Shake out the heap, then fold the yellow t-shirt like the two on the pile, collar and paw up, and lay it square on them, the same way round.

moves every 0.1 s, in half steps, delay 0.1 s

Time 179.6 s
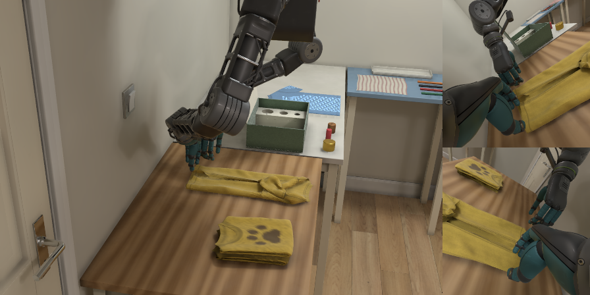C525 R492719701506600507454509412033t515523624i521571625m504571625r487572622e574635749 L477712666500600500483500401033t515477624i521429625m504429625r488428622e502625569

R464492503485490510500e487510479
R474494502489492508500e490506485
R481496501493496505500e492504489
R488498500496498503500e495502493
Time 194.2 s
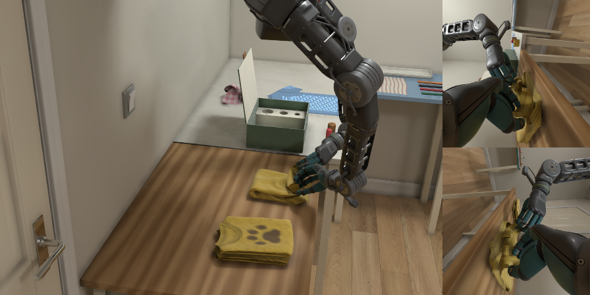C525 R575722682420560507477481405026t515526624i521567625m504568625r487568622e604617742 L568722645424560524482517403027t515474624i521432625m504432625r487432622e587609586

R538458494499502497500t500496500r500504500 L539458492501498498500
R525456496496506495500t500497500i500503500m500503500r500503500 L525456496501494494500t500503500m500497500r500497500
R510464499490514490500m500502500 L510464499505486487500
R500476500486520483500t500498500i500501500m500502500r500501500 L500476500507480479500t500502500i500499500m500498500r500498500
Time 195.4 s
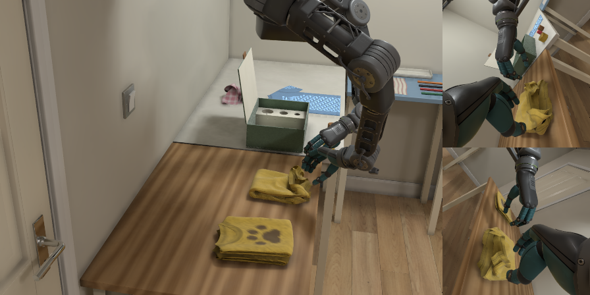C525 R581709680446584512440472425042t515518624i521575625m504576625r487576622e614604748 L574709644446584509526527407042t515482624i521425625m504425625r487424622e590596574

R489492499482524479500e496500520 L494490503507476474500e491494479
R491492500484524480500t500498500i500502500m500501500r500502500e496500520 L494492503508476473500t500502500i499498500m500498500r500499500e491496483
R488494500484522480500e494502519 L490494506509476475500e493498484
R488494498483522481500i500502500m500502500r500502500e491502520 L488494505509476475500i500498500r500498500e492496486
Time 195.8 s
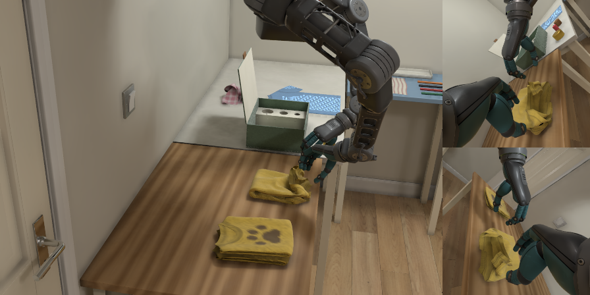C525 R580708680461592509424474440045t515517624i521577625m504577625r487577622e613604752 L573708645461592507545525415045t515483624i521423625m504423625r487423622e589595570

R486496501483522481500e490506522 L488496505507476474500m500499500e493498487
R485496498482522479500t500499500i500501500m500502500r500501500e488506521 L486496504507476474500t500501500m500499500r500498500e493498487
R484498500482522479500i500501500e488508521 L485498506507478474500m500499500e494498490
R484496500483522481500t500498500i500501500r500501500e487508520 L485498506509478475500t500502500i500499500m500499500e495498493
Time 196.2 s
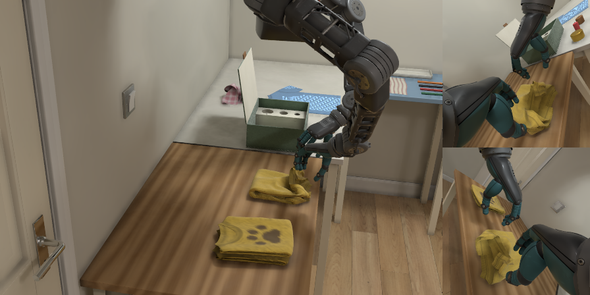C525 R578707679476597502413480455048t515516624i521578625m504579625r487579622e611605757 L571707646477597507563520425047t515484624i521422625m504422625r487421622e587594568

R484498500486518483500e489508517 L486500504507482479500e497500494
R489498499491514488500e491506511 L491498504506486485500e497500496
R494500499495508493500 L494498503502492492500e498500499
hold
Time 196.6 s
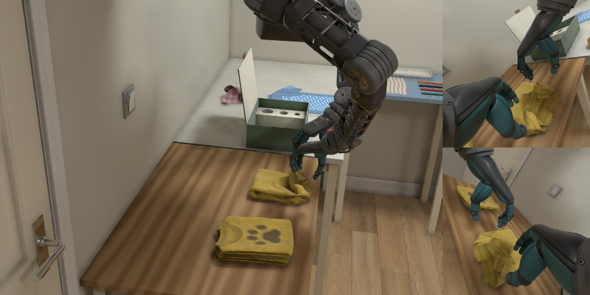C525 R576707679486599496406486468050t514514624i521579625m504579625r487579622e609606759 L569707647489599510574514434050t514486624i521421625m504421625r487421622e587594567

hold
hold
hold
R489502503502500497500t501498500i500502500m500502500r500502500e497502505 L490502501497500498500t501502500i500498500m500498500r500498500e502500501
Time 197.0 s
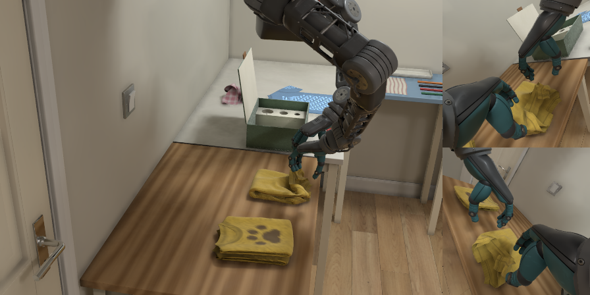C525 R576707679487599496406486469050t514514624i521579625m504579625r487579622e609606759 L569707647490599509574514434050t514486624i521421625m504421625r487421622e587594567

R476502507503500490500t501495500i500505500m500505500r500506500e494504510 L481502505492500493500t501505500i500495500m500495500r500494500e503502504
R459504512506500485500i500505500m500505500e490506515 L471504511489500487500m500495500r500495500e505502507
R454506513506500481500t500495500i500505500m500505500r500505500e489510512 L467506514486500483500t500505500i500495500m500495500r500495500e509504517
R455510512507500479500t500495500i500505500m500505500r500504500e491510504 L467510514485500482500t500505500i500495500m500495500r500496500e512506523
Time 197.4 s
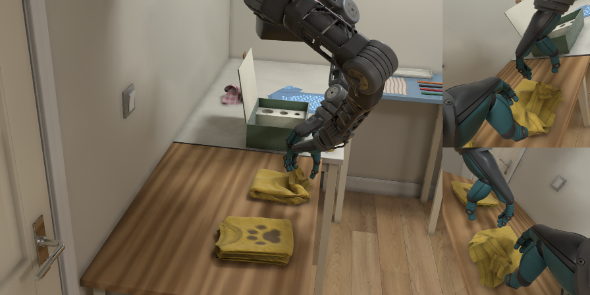C525 R570708681497600499405496468059t515510624i521584625m504584625r487585622e607607761 L565708649497600502575504434059t515490624i521416625m504416625r487415622e588595569

R458512509508500477500t500495500i500505500m500505500r500504500 L472512514485500482500t500505500i500495500m500495500r500495500e508514523
R469514506508498477500t500494500i500506500m500506500r500505500 L478516511485500482500t500506500i500495500m500494500r500494500e494524515
R477516504505500478500r500505500 L485518510485500482500i500496500e479536504
R487522502504500484500t500497500 L493522508489500487500e475538500
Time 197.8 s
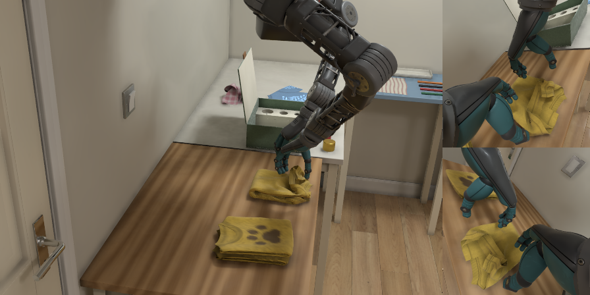C525 R563711683512599504406513468072t515503624i521591625m504591625r487591622e606609760 L560711651509599492575488435072t515497624i521410625m504409625r487409622e587599572

R494528499503500490500 L500526504493502492500e475536500
R502536497 L504534500e475532500
R503540495 L504538500e472534501
R504536497 L504534500e475530500
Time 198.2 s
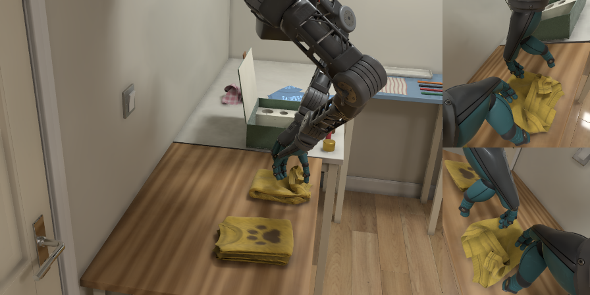C525 R563718682516598506407517468074t515502624i521591625m504591625r487592622e604613756 L560717651513599488574483435074t515498624i521409625m504409625r487408622e582606572

R506528497 L505528498e481522501
R515518497 L513520498e492510502
R523512495 L520514497e498504503
R533508493 L528508495e495502497
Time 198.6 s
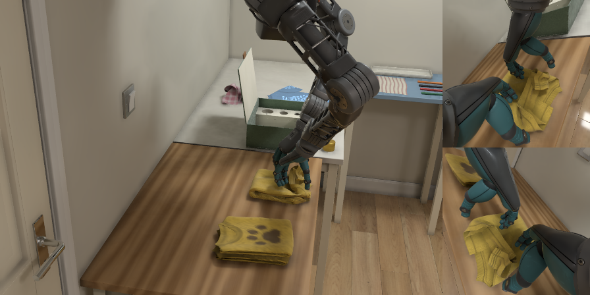C525 R566722682516598506407517468074t515502624i521591625m504591625r487592622e604614754 L563722651513599488574483435074t515498624i521409625m504409625r487408622e580609573

R542506491 L533506491e489504491
R543506492 L535506490e492504493
R543506492 L534506492
R540506495 L533506493
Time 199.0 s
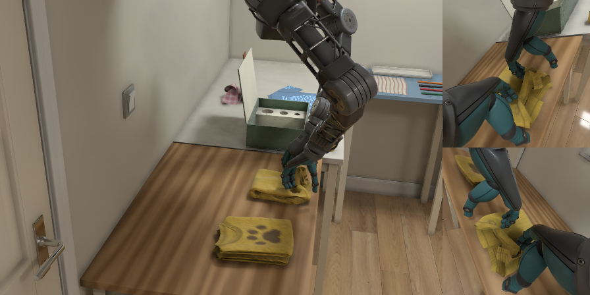C525 R574724680516599506407517468074t515502624i521591625m504591625r487592622e606613753 L569723649513599488574483434074t515498624i521409625m504409625r487408622e578610571

R538504494 L531506494
R535504494 L531506494
R536504493 L531504494
R536504493 L532504492
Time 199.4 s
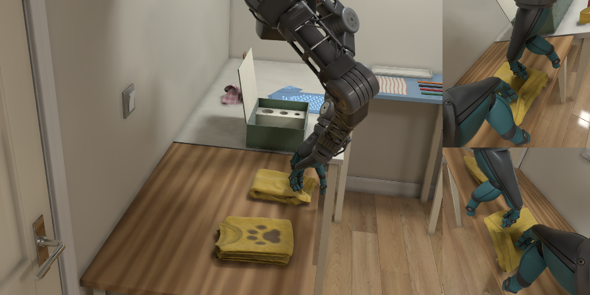C525 R581725679516599506407517468074t515502624i521591625m504591625r487592622e607612751 L576724648513599488574483435074t515498624i521409625m504409625r487408622e580609572

R534504492 L530504491
R529504493 L524504493
R521502496 L519504495
R512502500
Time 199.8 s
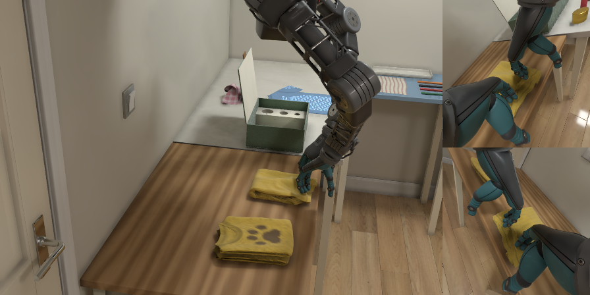C525 R587725678516599506407517468074t515502624i521591625m504591625r487592622e607612749 L581725646513599489574483435074t515498624i521409625m504409625r487408622e580609573

R504500500
hold
hold
hold
R499498502496498507500t500504500i500498500m500499500r500493500 L498496499504500505500t500499500i500501500m500501500r500502500
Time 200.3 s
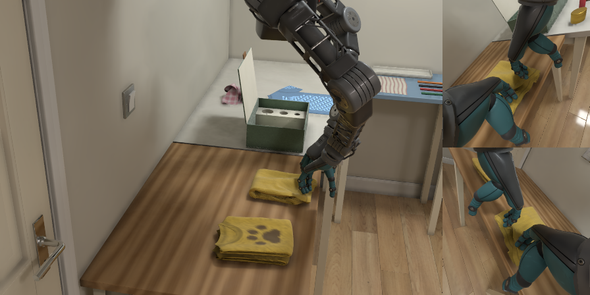C525 R588725678516599506407517468074t515502624i521591625m504591625r487592622e608612749 L581725646513599488574483435074t515498624i521409625m504409625r487408622e580609573

R496496503495496513500t500510501i500494501m500497500 L494494499509502509500t500495500i500505500m500505500r500505500
R493498505495496518500t500505500i500495500m500495500r500495500 L486496497513504514500t500490500i499507500m500503500
R491502504493496517500t500504500i500495500m500495500r500498500 L480502498513504514500t500495500i500506500m500504500r500504500
R491510504495496513500t500499500i500501500m500499500r500497500 L479510497509504509500t500493500i500505500r500503500
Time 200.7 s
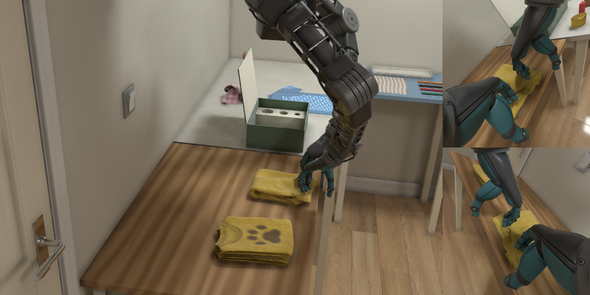C525 R586725678506600502406506465063t515509625i521586626m504587625r487586622e606613752 L578725646504600496573494432062t515490624i521415625m504412625r487413622e577610570

R491514504t500511500i500495500m500496500r500496500 L484512500t501483499i500511500m500507500
Rt500499500i499500500m500499500r500499500 L490508501502500501500t500501500i500499500m500502500
Rt500508499i500494499m500497499r500497500 L498504499i500497500m500501500
Rt500495500i500501500m500499500r500502500
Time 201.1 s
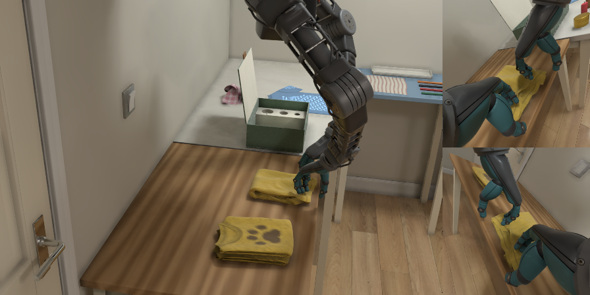C525 R585727679503600501407503465057t515512625i521583625m504585625r487583622e604615752 L576727646503600498573496431054t515487624i521418625m504416625r487415622e576611570

Rt500497500
Lt500501500
hold
R500504500 L500502500
R500508500 L500508500
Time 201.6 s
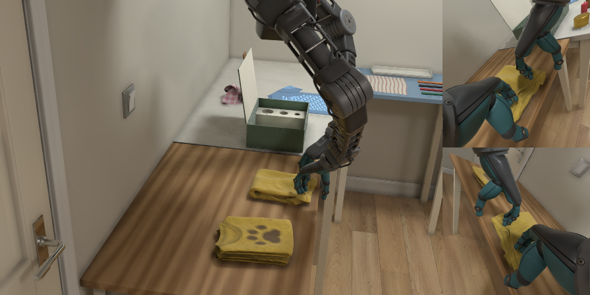C525 R585727679503600501407503465059t515510625i521584626m504584625r487585622e604615752 L576727646503600498573496432060t515491624i521416625m504416625r487415622e576611570

R498512499 L500512500
R501512498 L499512502
R501510498 L499510502
R500510500 L500510500
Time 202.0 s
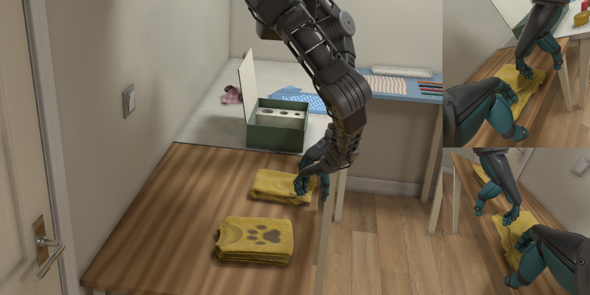C525 R585729679503600501407503464059t515510625i521584626m504584625r487585622e603616751 L576729646503600498573496432060t515491624i521416625m504416625r487415622e575613572

R500512500 L501512498
R500512500 L500512500
R500512500 L500510500
R500510500 L500510500
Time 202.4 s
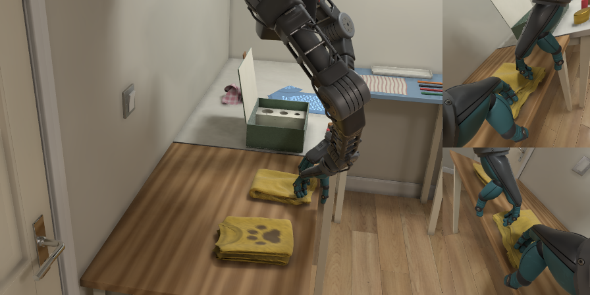C525 R585731679503600501407503465059t515510625i521584626m504584625r487585622e602618750 L576731646503600497573496432060t515491624i521416625m504416625r487415622e575614573

R500510500m500501500 L500512500
R500498500 L500496500
hold
Lm500499501
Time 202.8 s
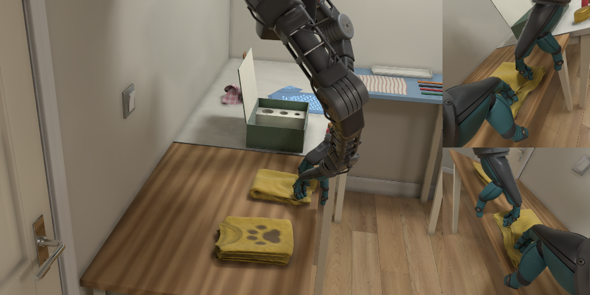C525 R585731679503600501407503465059t515510625i521584626m504584625r487585622e602618749 L576731646503600498573497432060t515491624i521416625m504416625r487415622e575614573

hold
hold
hold
L499500502
R495500502 L496502503
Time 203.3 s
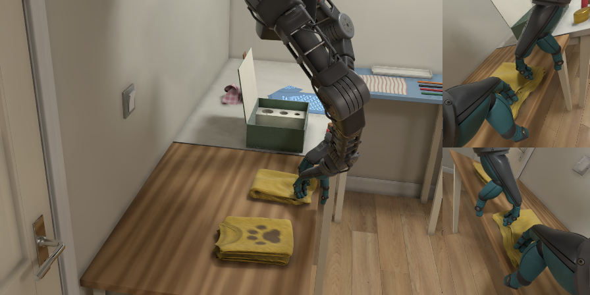C525 R585731679503600501407503465060t515509625i521584626m504584625r487585622e602618749 L576731646503600498573496432060t515491624i521416625m504416625r487415622e575614573

R489502503 L492502502
R486502504 L490502501
R485502503 L488502500
R486500504501502498500 L488502500
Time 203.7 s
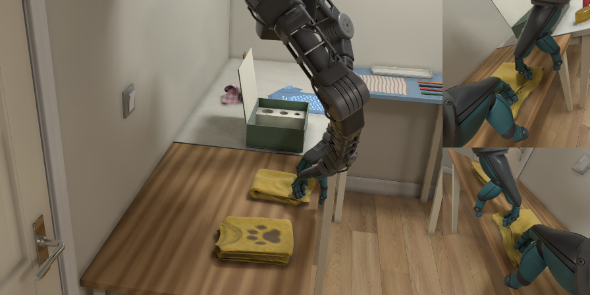C525 R583731679503600501407503465060t515509625i521584626m504584625r487585622e602618750 L575731647503600498573496432060t515491624i521416625m504416625r487415622e574614573

R486502504m501501501 L487502502
R486502504 L489502503
R485502503 L489502503
R485502503m500502500 L487502502m500499499
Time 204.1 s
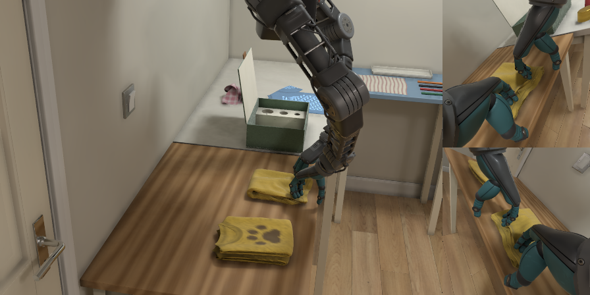C525 R580731680503600501406504465059t515509625i521584626m505584626r487585622e602617750 L573732647503600498573496431060t515491624i521416625m504416625r487415622e574614573

R485502503 L487502502
R486502504 L490500501m500499500
R486502504 L490500501
hold
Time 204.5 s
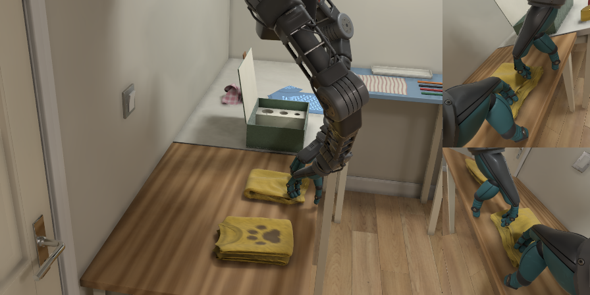C525 R577732680503600501406504465059t515509625i521584626m505584625r487585622e602618751 L570732647503600498573496432060t515491624i521416625m504416625r487415622e574614572

R495502502m499502501 L497502501
Li500500501
hold
Rm499502500
R500498500 L500496500m500499501
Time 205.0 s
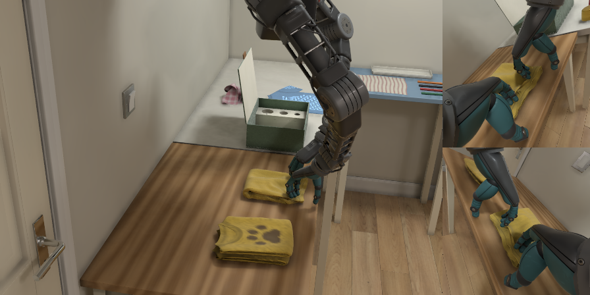C525 R577732680503600501406504465060t515509625i521584626m504584625r487585622e602618751 L570732648503600498573496432060t515491624i521416626m504416625r487415622e574614573

R500490500 L500488500
R502480501m500502500 L500480500
R502472501 L500474500i500500499
R495474502498504503500t500498500i500502500r500502500 L496474500503494504500t500498500i500498499m500501499r500504500
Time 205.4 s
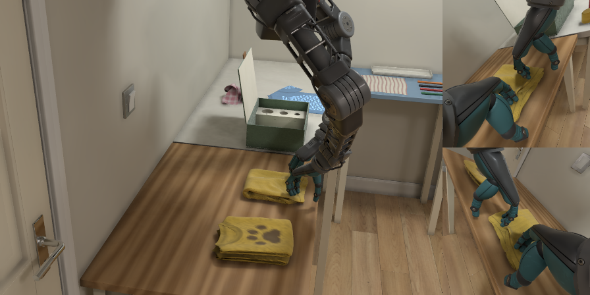C525 R577729680504600502406504465060t515509625i521584626m503586625r487585622e603616752 L570729648503600498573496432060t515491624i521416626m504415626r487415622e575613571

R487480502497514510500 L489478499506486510500t500491499i500502499m500503499r500505500
R479486504496522516500t500497500i500503500m500501500r500503500 L482486499510478515500t500497500i500502500m500501500r500505500
R477492504495524518500 L479492500512476516500t500491499i500507500m500503500r500499500
R479502504494518515500 L480502503509480512500t500504500i500501500m500501500
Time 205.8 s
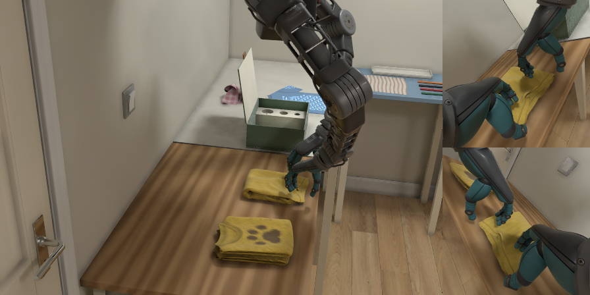C525 R573725681495600499403495477065t515507625i521587626m504587625r487588622e604615752 L567725647495600503581506441053t515485624i521418625m504417625r487420622e575612570

R487516502498510508500 L486514504
R495524502 L495524502
R497526498 L498526499
R500520500 L498522499
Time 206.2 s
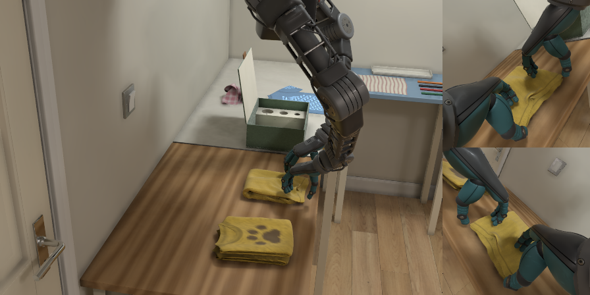C525 R571729681491600498402491482065t515507625i521587626m504587625r487588622e602618750 L565729648492600505583510445056t515489624i521418625m504418625r487417622e574615573

R500510500
hold
hold
hold
R500502500
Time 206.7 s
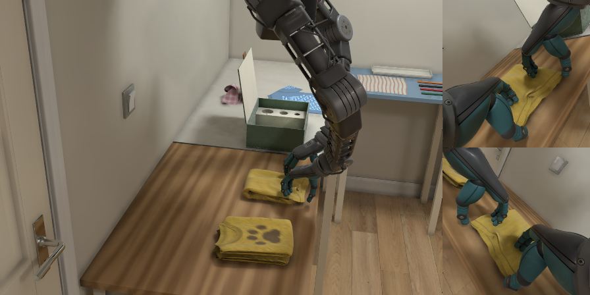C525 R571730681491600498402491482066t515507625i521587626m504587625r487588622e601619749 L565730648492600505583510445056t515489624i521418625m504418625r487417622e574616574

R502506501 L500504500
R500508500 L500508500
R500510500 L500510500
R500510500 L500510500
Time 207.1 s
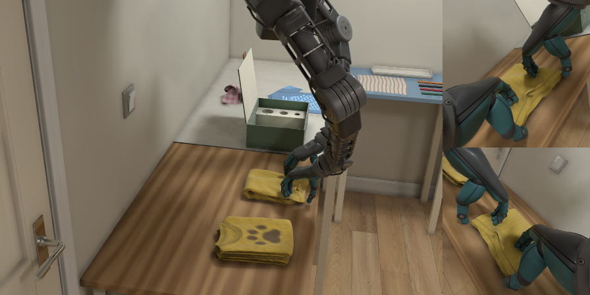C525 R571731681491600498402491482066t515507625i521587626m504587625r487588622e601620748 L565731648492600505583510445056t515489624i521418625m504418625r487417622e573616575

R500510500 L502510501
R500510500 L502510501
R500512500m501500500 L502510501
R500500500 L500498500
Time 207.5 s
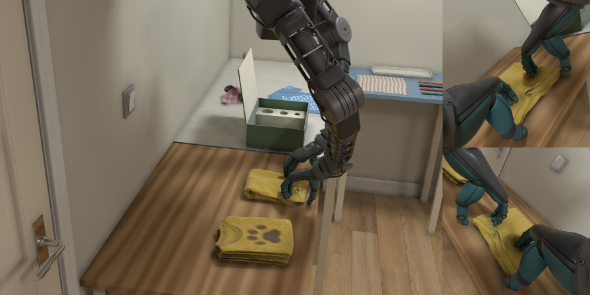C525 R571732681491600498402491482066t514507625i521588626m504587625r487588622e600620747 L565733648492600505583510445056t515489624i521418625m504418625r487417622e573617576

hold
Ri500499499
hold
hold
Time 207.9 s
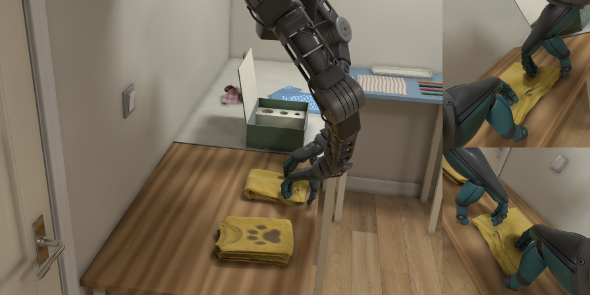C525 R571732681491600498402491482066t515506625i521587625m504587625r487588622e600620748 L565732648492600505583509445056t515489624i521418625m504418625r487417622e573617576

Rm500501501 Lm500499501
Ri500497501m500500501r500495500 Lt500498500i500501500m500500501r500506500
R497502501t501509500i500493501m500497500r500493500 L497502501502500501500t500490500i500505500m500502500
R494504499t500504500i500495501m500495500r500495500 L494504503t500494500m500505499r500504500
R492504498t500503500i500497500m500495500 L494504503502500501500t501489499i500506500r500504500
